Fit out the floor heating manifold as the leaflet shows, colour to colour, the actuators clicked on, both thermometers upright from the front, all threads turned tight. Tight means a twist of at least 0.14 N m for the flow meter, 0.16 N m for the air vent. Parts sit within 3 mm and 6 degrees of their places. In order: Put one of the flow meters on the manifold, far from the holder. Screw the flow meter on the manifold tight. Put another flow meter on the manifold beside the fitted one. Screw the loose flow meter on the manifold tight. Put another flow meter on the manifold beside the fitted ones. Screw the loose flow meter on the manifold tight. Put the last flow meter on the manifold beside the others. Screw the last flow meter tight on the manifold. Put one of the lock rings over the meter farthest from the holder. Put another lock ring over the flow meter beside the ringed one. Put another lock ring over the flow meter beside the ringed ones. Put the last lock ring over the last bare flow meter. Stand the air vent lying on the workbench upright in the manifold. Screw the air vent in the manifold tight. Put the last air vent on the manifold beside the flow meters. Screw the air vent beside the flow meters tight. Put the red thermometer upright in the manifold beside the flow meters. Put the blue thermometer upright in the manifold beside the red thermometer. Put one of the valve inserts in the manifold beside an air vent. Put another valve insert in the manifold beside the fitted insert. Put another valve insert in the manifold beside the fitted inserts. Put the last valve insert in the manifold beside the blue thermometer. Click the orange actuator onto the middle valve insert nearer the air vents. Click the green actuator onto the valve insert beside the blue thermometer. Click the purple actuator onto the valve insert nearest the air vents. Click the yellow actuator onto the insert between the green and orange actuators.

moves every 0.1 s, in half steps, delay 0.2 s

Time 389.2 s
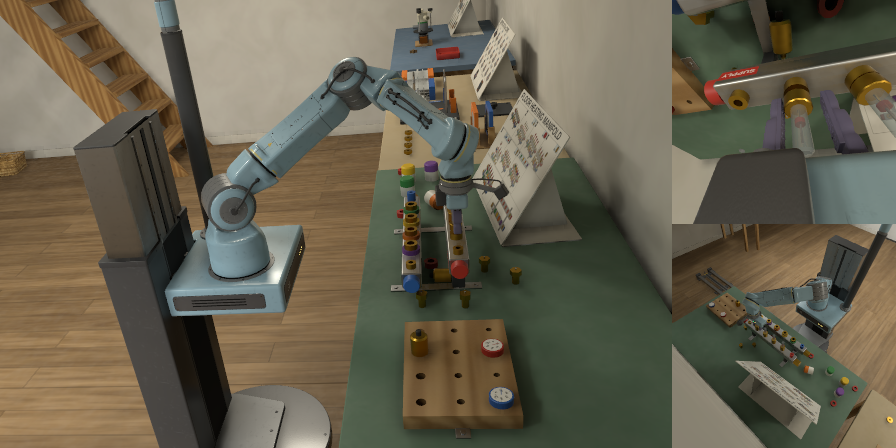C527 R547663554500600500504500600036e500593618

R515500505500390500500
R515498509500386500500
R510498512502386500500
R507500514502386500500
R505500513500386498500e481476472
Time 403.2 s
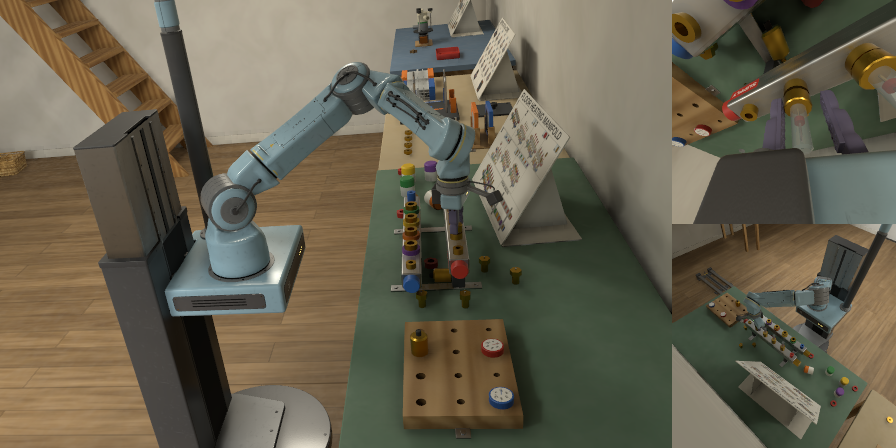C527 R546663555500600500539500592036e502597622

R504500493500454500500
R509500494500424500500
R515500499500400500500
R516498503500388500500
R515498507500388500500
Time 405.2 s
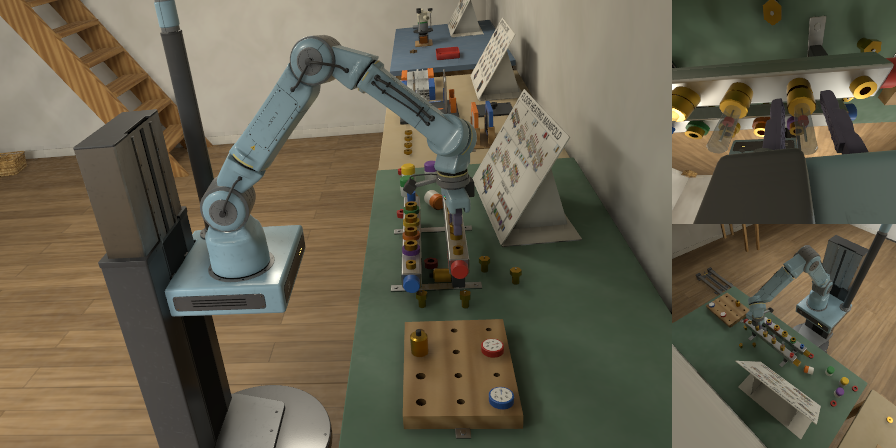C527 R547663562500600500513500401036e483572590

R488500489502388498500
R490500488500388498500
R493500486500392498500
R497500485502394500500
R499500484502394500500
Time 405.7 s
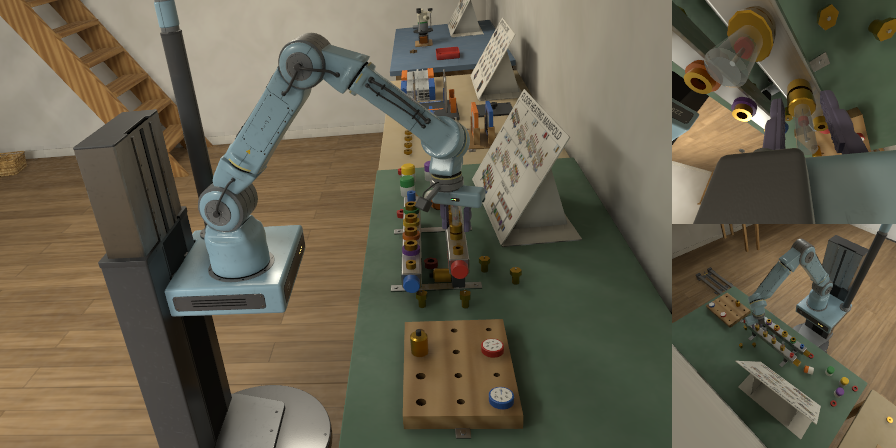C527 R543663559500600500593500464036e478569580

R503500484500392498500e494504468
R505498487500396498500e496506471
R506500493502424498500e498506477
R507502497502460500464
R504500501500484500500
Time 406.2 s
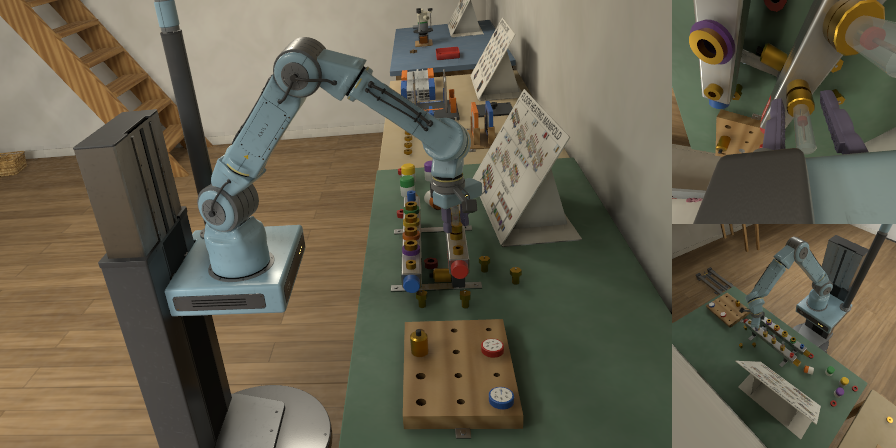C527 R544663556500600500582500557036e476570570

R502500500
hold
R498500500500500500500
hold
R498500500500504500500
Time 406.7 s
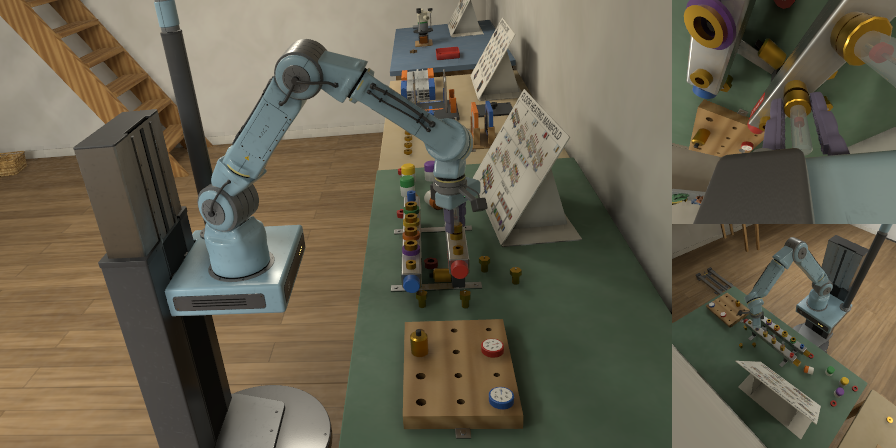C527 R545663556500600500574500567026e476571569

R497500504500538500500
R496500507500582500500
R496500511500604502500
R498502512500608502500
R500502512500610502500
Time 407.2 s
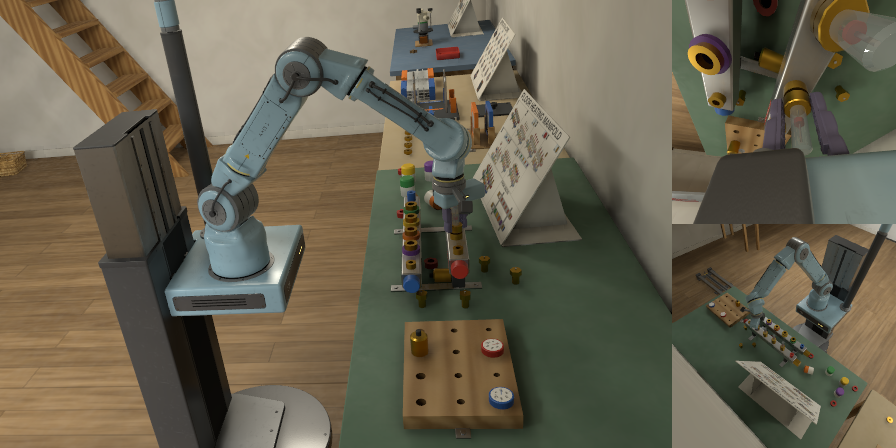C527 R544663557500600500595500532026e476570571

R502502511500610502500
R504502511499610504500
R506502509499610504500
R507502507499610504500
R507502506499608504500
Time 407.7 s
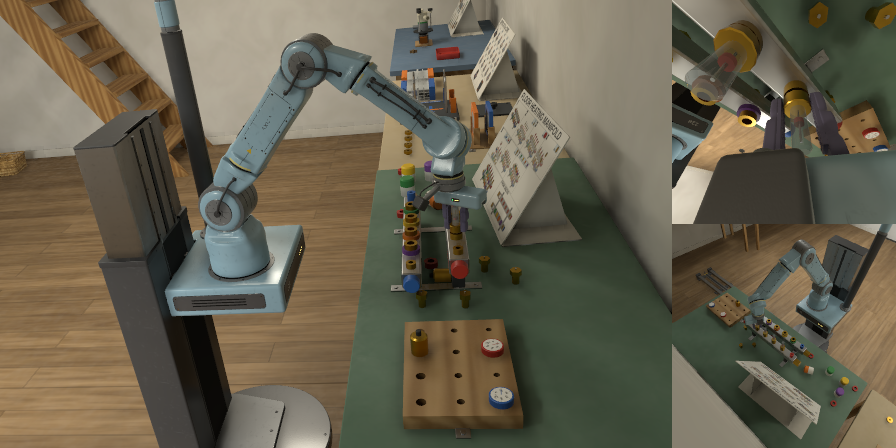C527 R545663560501600500575499434026e479570581

R509502504500610502500
R510502502502612502500
R508502500502608502500e523518537
R509502498502610502500
R507502495502612502500
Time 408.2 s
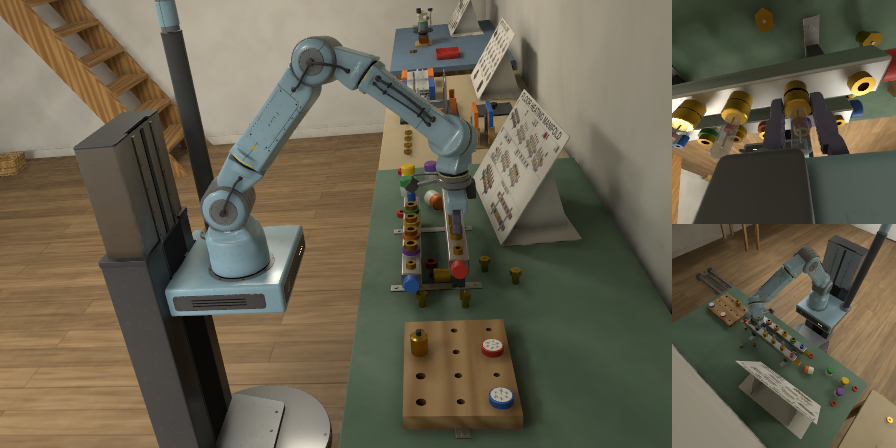C527 R548663561501600500482500402026e483572590

R506502493502612502500
R504502493502608502500
R502502492502608502500
R500502492502608502500
R498502489502610502500
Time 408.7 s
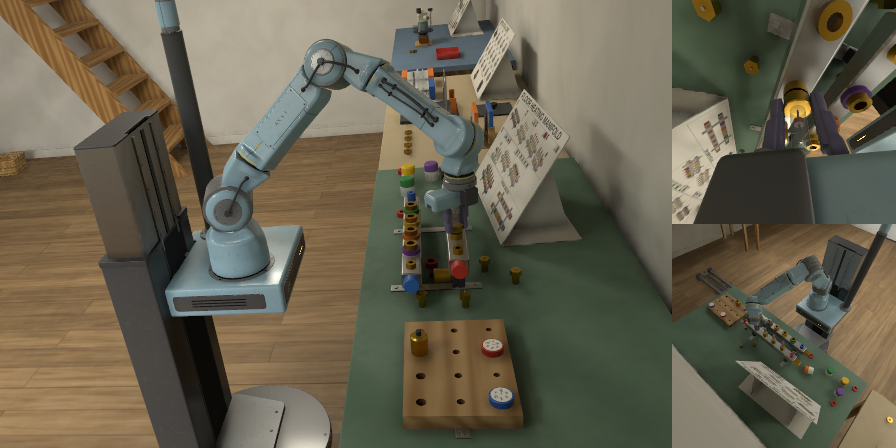C527 R551663559501600500406501467026e489577599

R496502491502608502500e523530537
R494502491500610502500
R493502493500608502500
R491502494502610502500
R491502496502610500500
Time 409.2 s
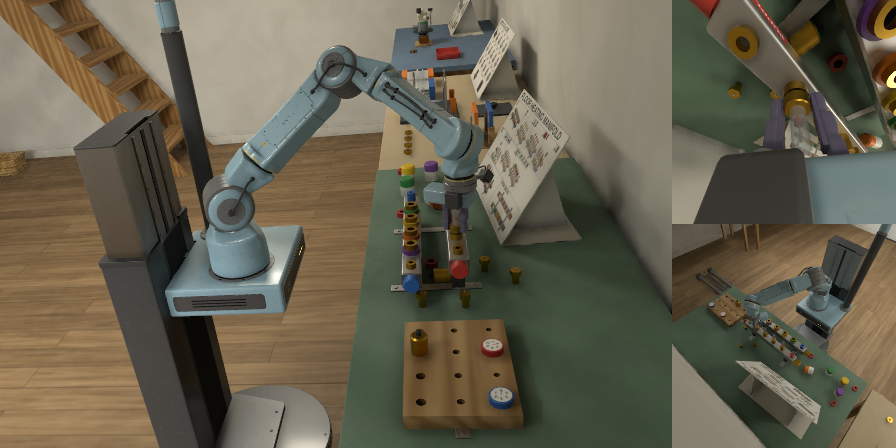C527 R550663555501600500424501565026e495584609

R490502498500608500500
R490502500500610502500
R489502502500608500500
R496502501500570500500
R500502500500528500500
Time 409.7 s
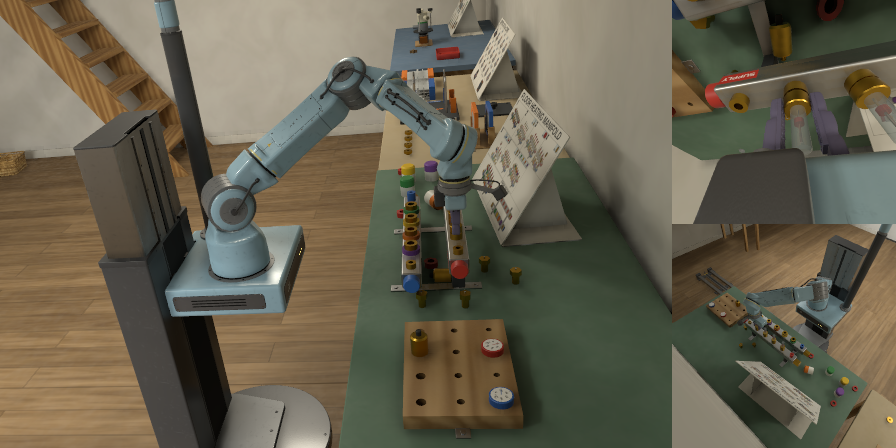C527 R546663555500600500517500599026e500593618

hold
hold
R502500498500500500510
hold
R502502500
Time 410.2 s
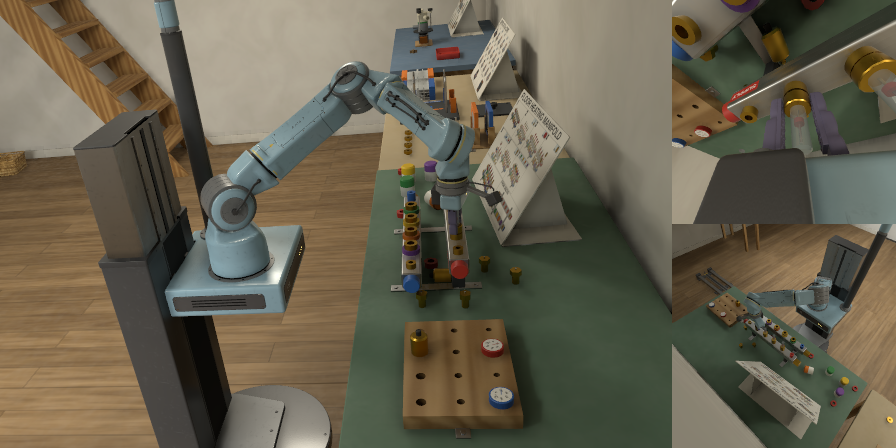C527 R546663555500600500539500592026e502597621

hold
R502502500500492500500e502502500
R503500496500474500500e500494492
R506500493500450500500
R509500494500418500500
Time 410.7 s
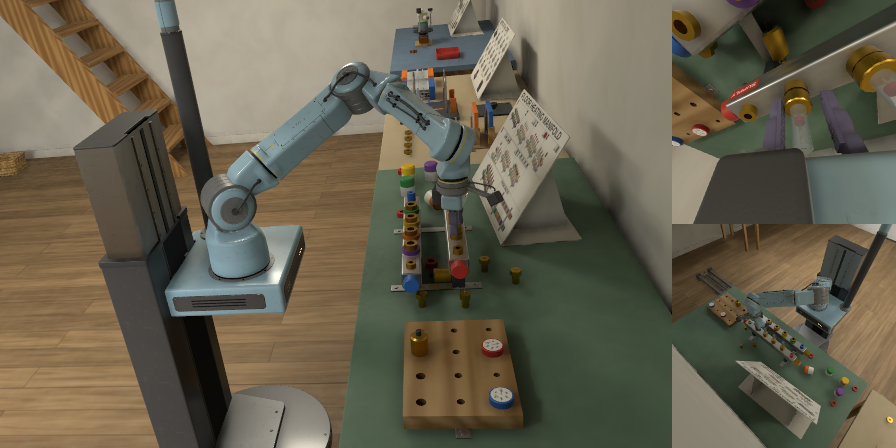C527 R546663555500600500534500594036e502597621

R515500499502394500500
R516500503502388500500
R515498507500390498500
R512498511500390498500
R510500512500388500500
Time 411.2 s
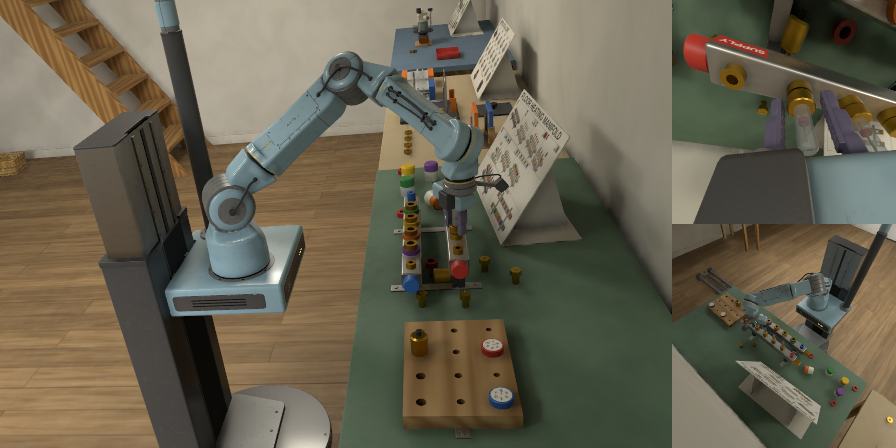C527 R550663554500600500450500586036e498589612

R507500514500388500500e483476472
R503498517502386500500e481476474
R498500518502390500500
R497500516500388500500
R495500515500386498500
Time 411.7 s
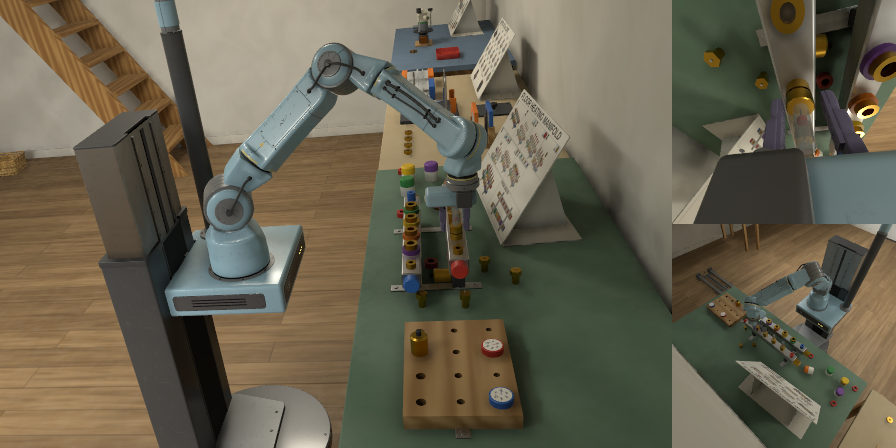C527 R551663558500600500400500497036e493581604

R491500515500388498500
R487500512500388500500
R486498509500388500500
R485500505502390500500
R484500501500386500500
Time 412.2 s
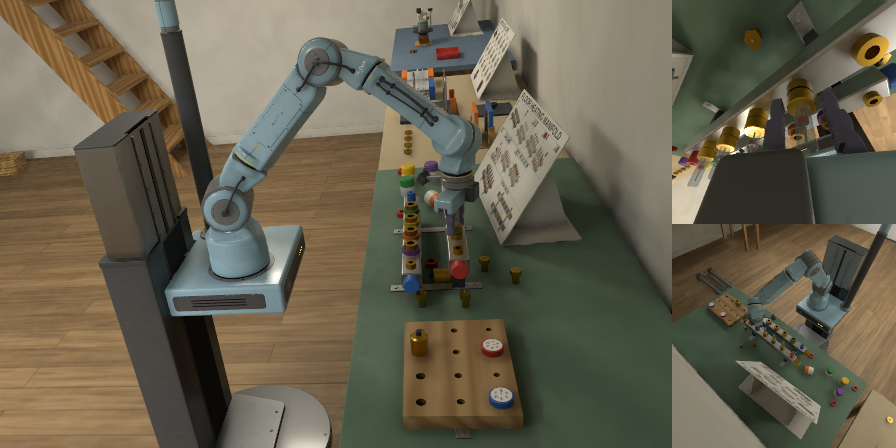C527 R549663562500600500455500411036e486574595

R484500497500388498500e479486471
R485498495502388498500
R485500493502388500500
R488500489500390500500
R490500488500392498500
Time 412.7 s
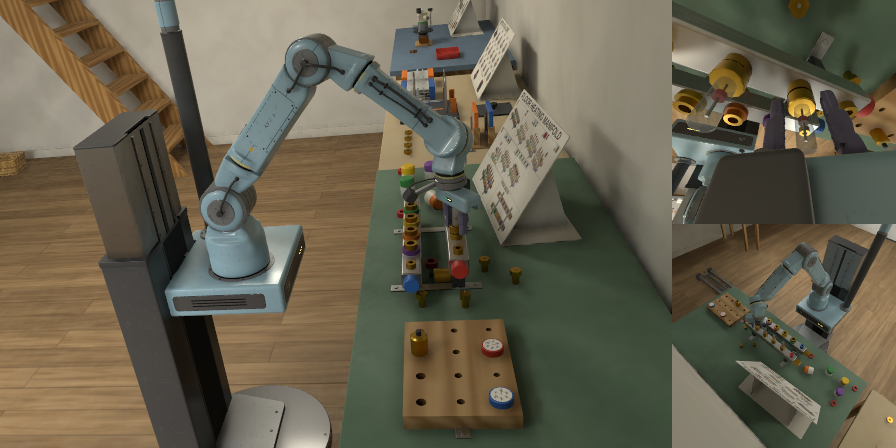C527 R545663561500600500558500418036e481570586

R493500484502392498500
R497500483502394498500
R501500484500392498500
R503498486500392498500
R505500487502400498500
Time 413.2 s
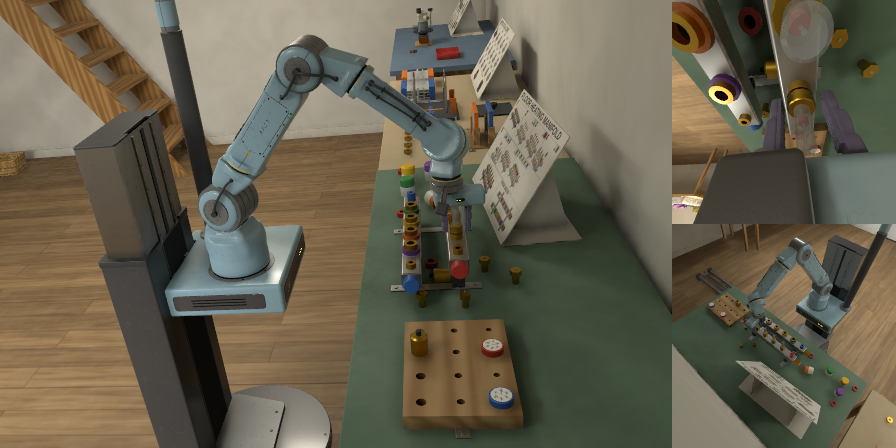C527 R543663557500600500600500508036e477570575

R506500491502430500500e502506482
R507500497500466500463e505504497
hold
R500500500500498500500
hold
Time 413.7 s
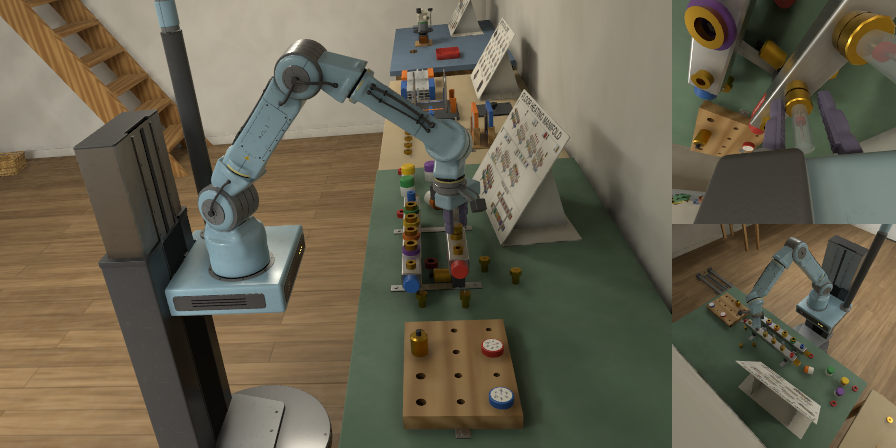C527 R545663556500600500574500567029e476571568

hold
hold
R498500500500508500500
R497502504500548500500
R496502509500590502500
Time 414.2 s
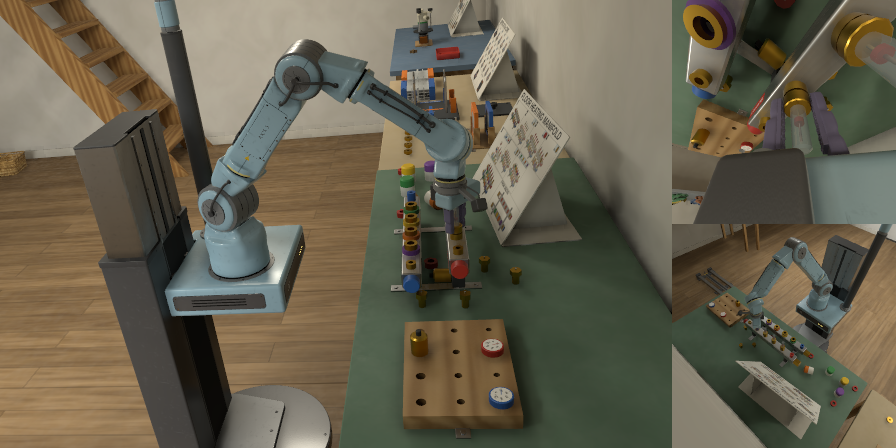C527 R545663556500600500575500567026e476571568

R496502511500608502500
R498502512500610502500
R500502510500608502500
R502502511499608504500
R504502509499610504500
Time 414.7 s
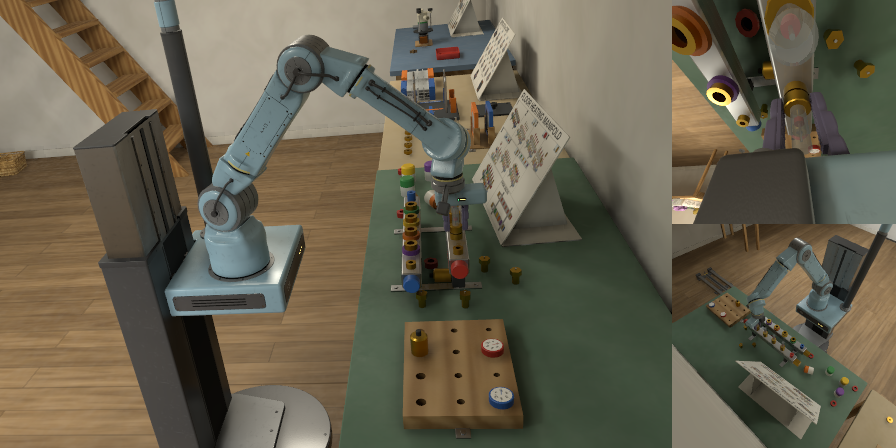C527 R544663558501600500599499486026e477570575

R506502509499610504500
R507502507499610504500
R507502506499610504500
R508502502500610502500e523514539
R508502500500610502500
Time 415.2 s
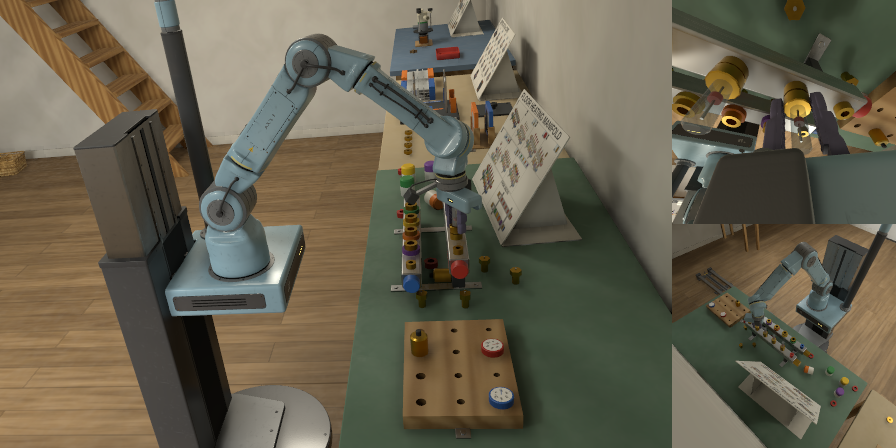C527 R546663561501600500539499408026e481570585

R509502498502608502500
R509502498502610502500
R507502495502610502500
R506502493502610502500
R504502493502608502500
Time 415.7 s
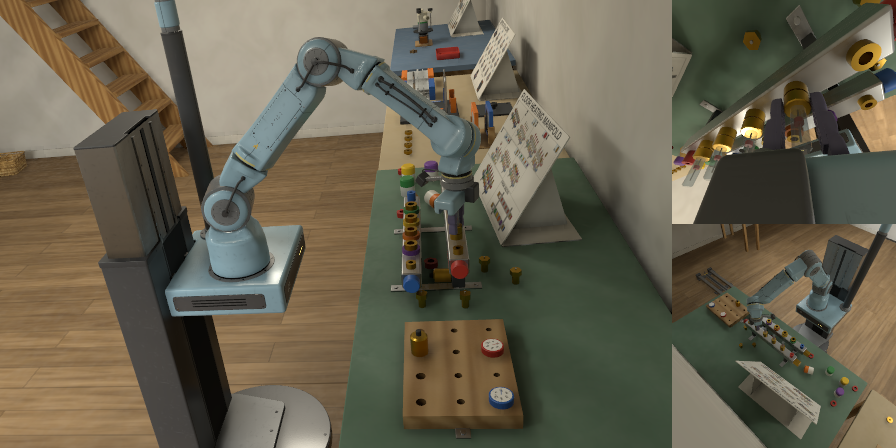C527 R550663560501600499440500420026e486574594

R502502490502610502500
R500502490502610502500e525528538
R498502491502610502500
R496502491500610502500
R493502493500610502500
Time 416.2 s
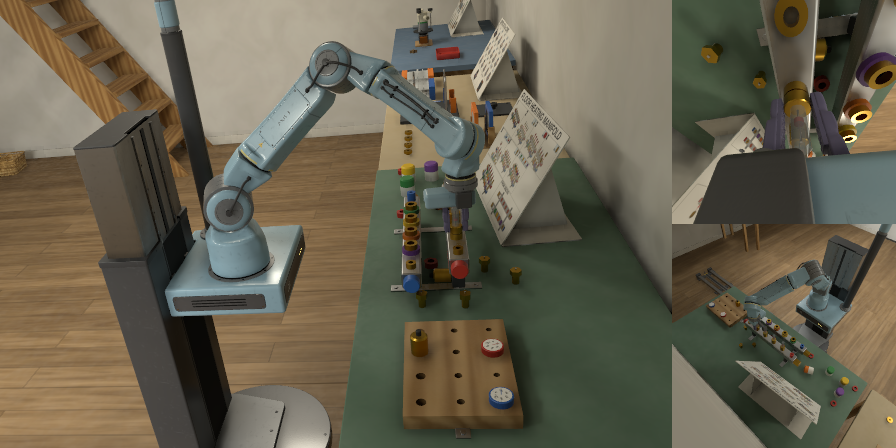C527 R551663557501600500401501512026e492580603

R493502494502608502500
R491502494502610502500
R491502496500608500500
R490502498500610500500
R488502500500610502500e523546539
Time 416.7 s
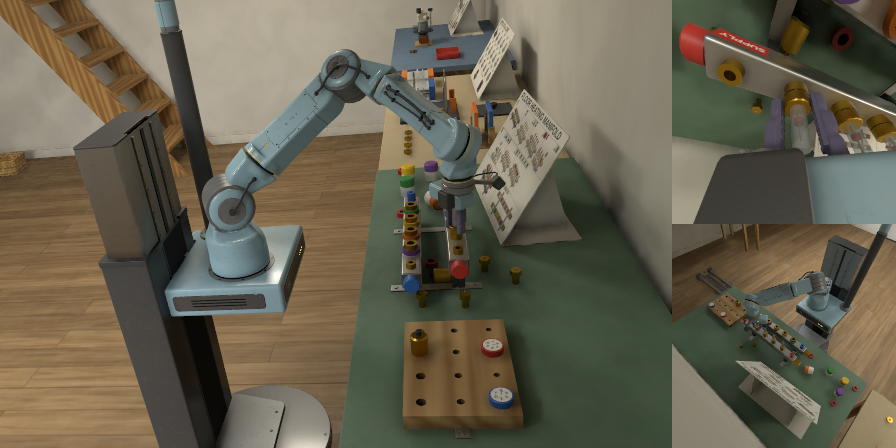C527 R548663555500600500460500592027e497587612

R487502502500606502500e523548539
R493502503500564500500e513530525
R496502501500524500500
R498502502500506500500
hold
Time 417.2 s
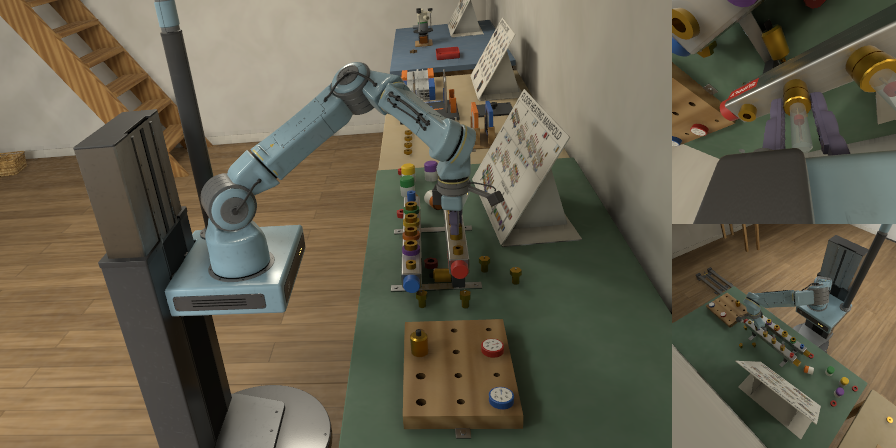C527 R546663555500600500537500593027e502597621

R500502500500500500510
hold
hold
R500502502
hold
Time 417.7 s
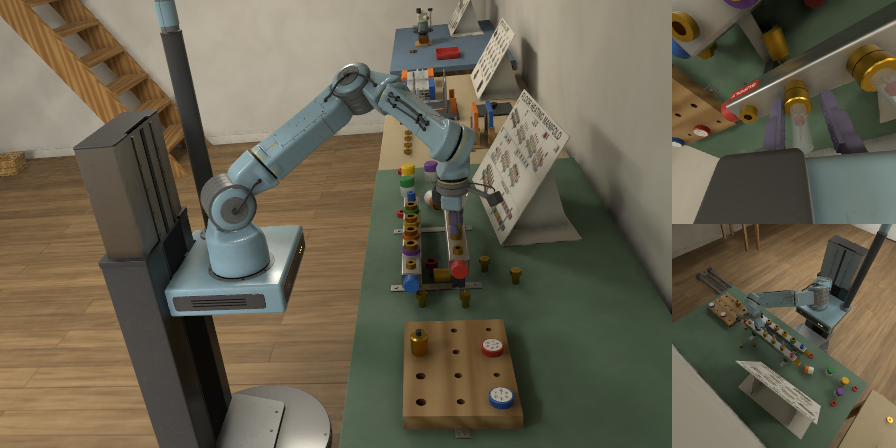C527 R546664555500600500538500592037e502597621

R498500498
R499498496
R499486496
R498472498
R498462500
R500454500
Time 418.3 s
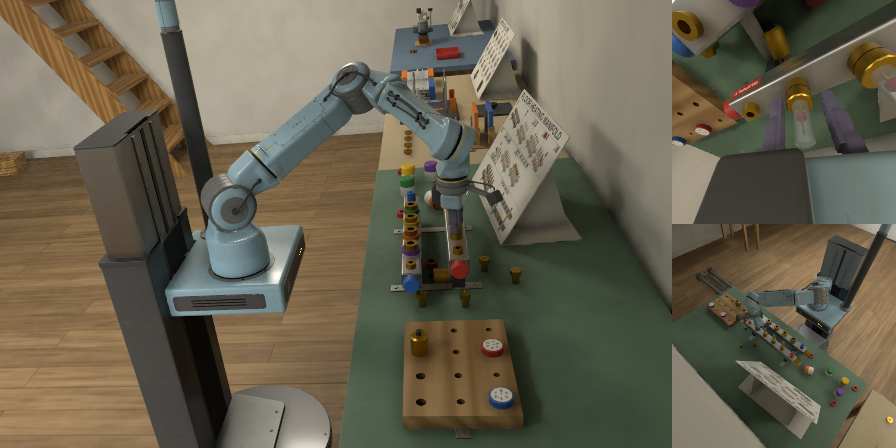C527 R546662554500600500538500592037e502597621

R502448500
R501444504500498500500
R498448530500484500500
R493454564500468500507
R489468596500450500500
